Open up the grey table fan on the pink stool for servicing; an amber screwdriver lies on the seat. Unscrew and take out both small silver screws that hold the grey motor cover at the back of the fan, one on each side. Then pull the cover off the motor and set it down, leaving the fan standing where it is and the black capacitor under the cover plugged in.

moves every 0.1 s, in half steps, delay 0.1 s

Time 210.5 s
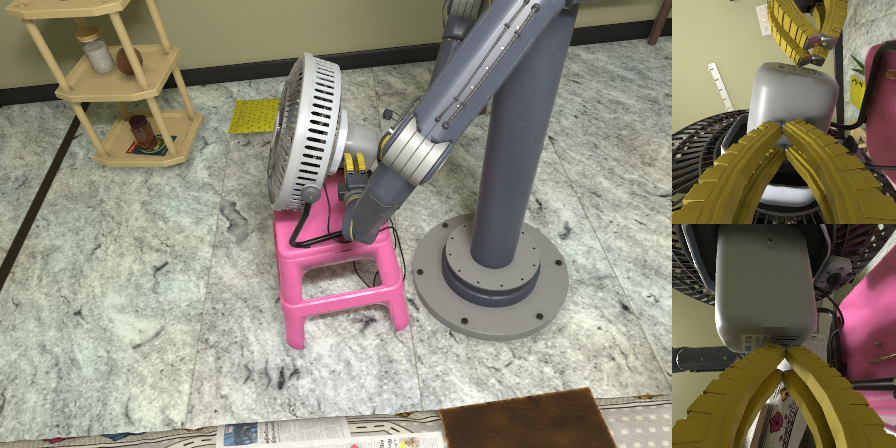C548 R507748526428498431480596518000e580689620 L489735512494500600490599500000e520658426

hold
hold
hold
hold
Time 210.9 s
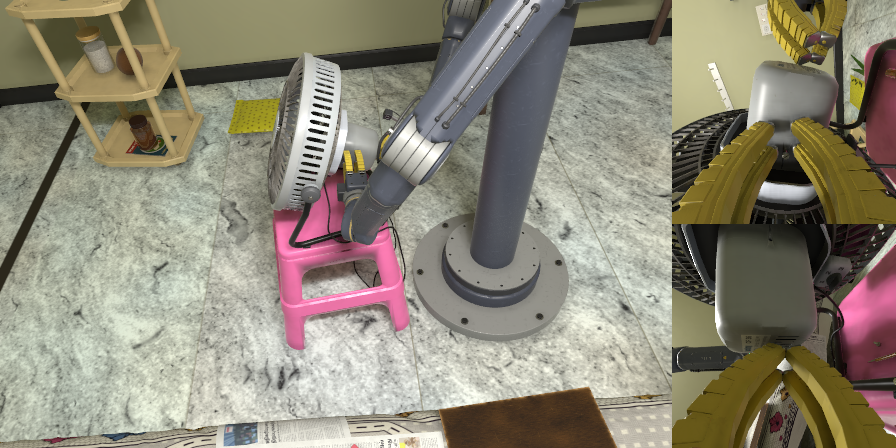C548 R507748526428498431480596518000e580689620 L489735512494500600490599500017e520658426

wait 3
L499500502499500502500
L498500501499500512500
L496502501500500525497
L494504500501500533500
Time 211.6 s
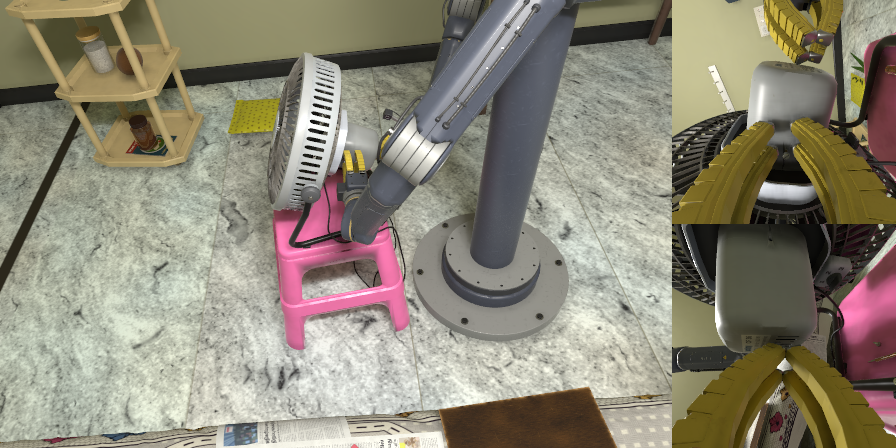C548 R507748526428498431480596518000e580689620 L488735512494500600484599499017e520658426

L496504501500500537500
L498504501500500537500
L498504501499500535500
L498504501500500531500
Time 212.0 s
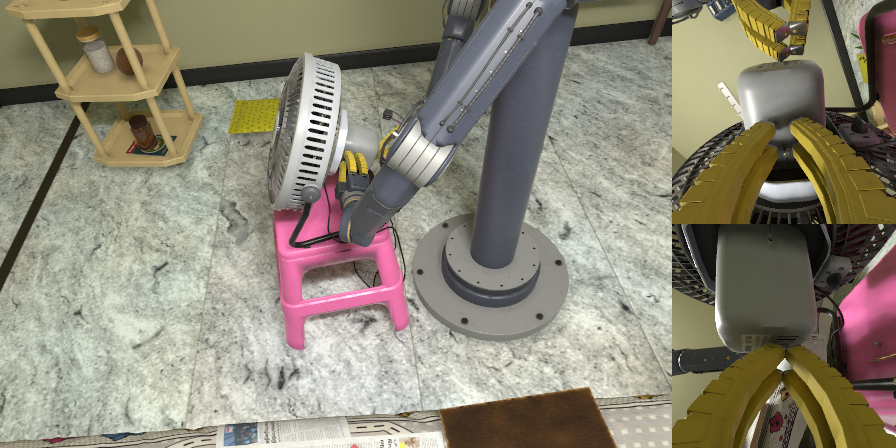C548 R507748526428498431480596518000e580689620 L488736512495498600460592500015e522660427

L497504503501498527500
L499504504500498516500
hold
L501500502499500502500
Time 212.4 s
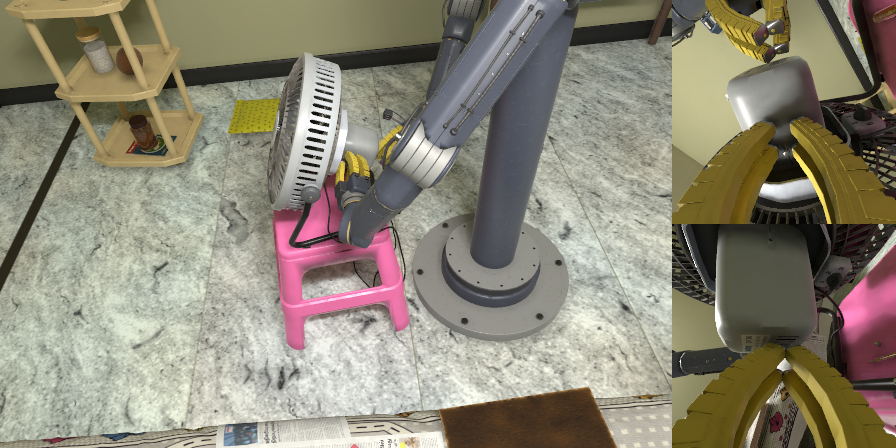C548 R507748526428498431480596518000e580689620 L487736512495498600446584499015e524662428

hold
hold
L498500501
L496502499
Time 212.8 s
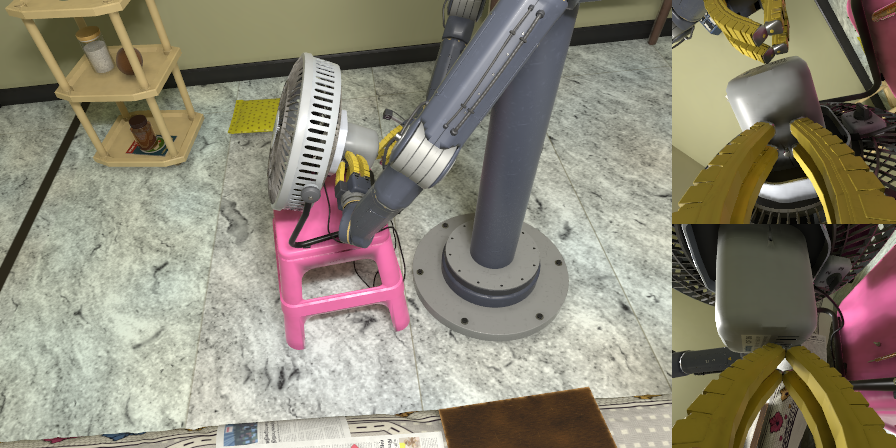C548 R507748526428498431480596518000e580689620 L487736512495498600445584499015e524662428

L496500499501500498500
L499500502
L499500502
hold
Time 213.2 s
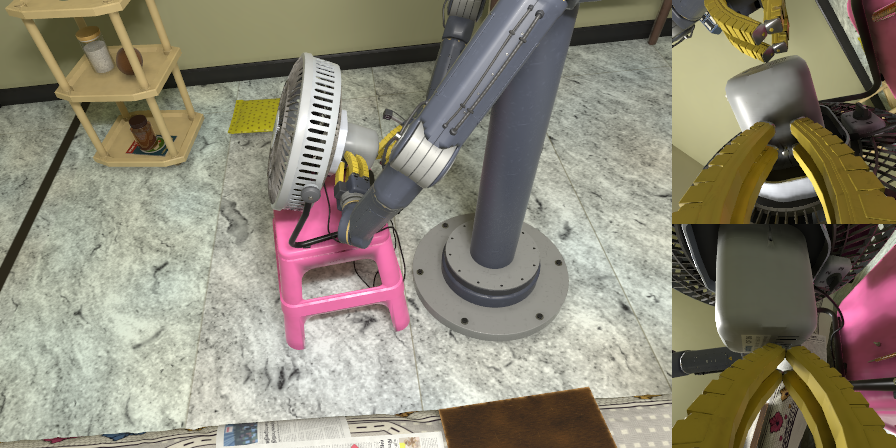C548 R507748526428498431480596518000e580689620 L487736512495497600446584500015e524662429

hold
L500500500501500498492
hold
L499500502500500500491
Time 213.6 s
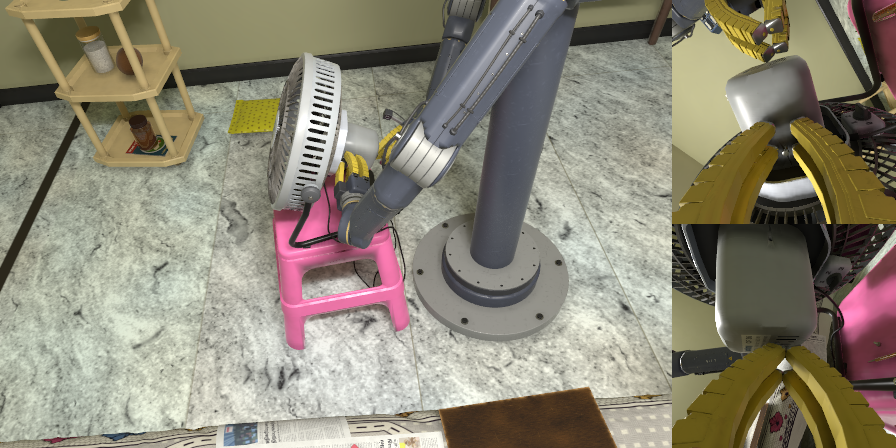C548 R507748526428498431480596518000e580689620 L487736512495497600447584500015e524662429

hold
hold
L500500500
hold
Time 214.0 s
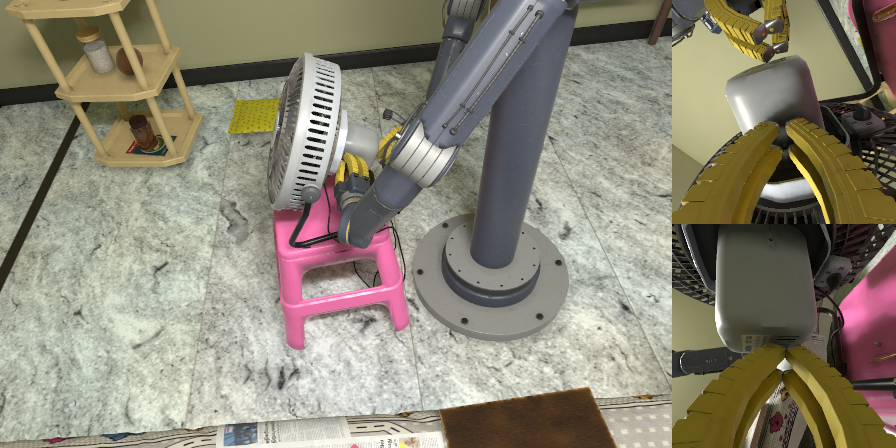C548 R507748526428498431480596518000e580689620 L487736512495497600446584500006e524662429

L500500500500500500497
hold
L500500500501500498500
L502498501499500487500
